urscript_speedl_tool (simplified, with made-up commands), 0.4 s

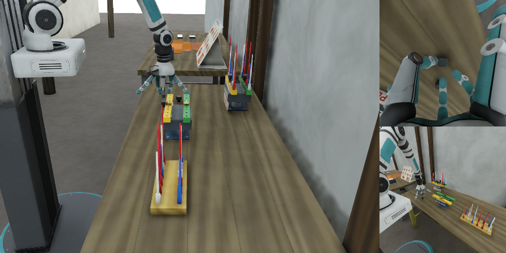R -112 493 1442, 0 100 -1, -1 1 100, 44, tips 0 -30 146, 113 -37 129, 18 24 147, -17 24 147, -112 -37 130. Base. Camera 561, 1 42 91, 100 -2 0

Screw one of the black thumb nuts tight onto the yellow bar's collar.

speedl(in_tool([0.000, 0.004, 0.036, -0.02, 0.00, -0.03]), a=5)
rq_move(184)
set_thumb([0.000, 0.000, 0.000])
set_index([0.000, 0.000, 0.000])
set_middle([0.000, 0.000, 0.000])
set_ring([0.000, 0.000, 0.000])
set_little([0.000, 0.000, 0.000])
set_base([0.000, 0.000, 0.000])
